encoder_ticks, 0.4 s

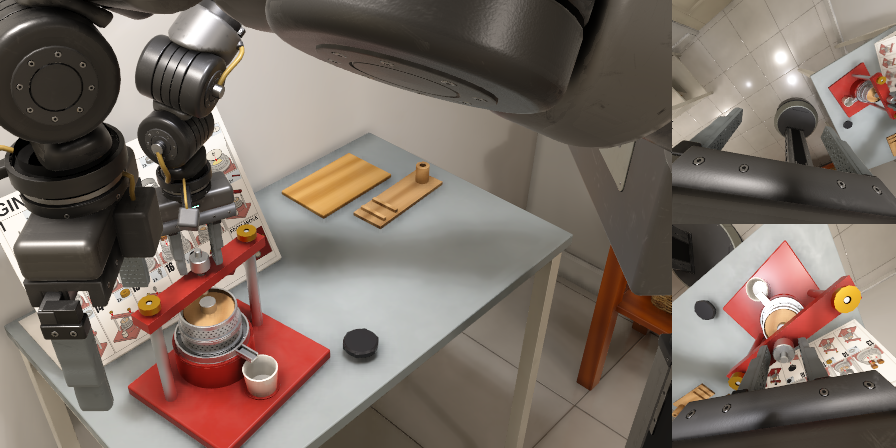R joints 95 7 -130 75 -53 14 -135, 591 -141 223, 0 0 -100, 90 43 0, 40. L joints 131 29 -127 95 -73 33 150, 547 283 518, 0 0 -100, 0 -100 0, 110. Torso joints 938. Base. Camera 375 672 909, 2 -79 -61, -100 -1 -2
3130,2133,566,2899,1450,2212,514,40,3533,2376,607,3128,1222,2428,3752,110,938,0,0,2048

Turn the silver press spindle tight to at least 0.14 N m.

3151,2118,512,2911,1503,2235,295,40,3533,2376,607,3127,1222,2428,3752,110,938,0,0,2048
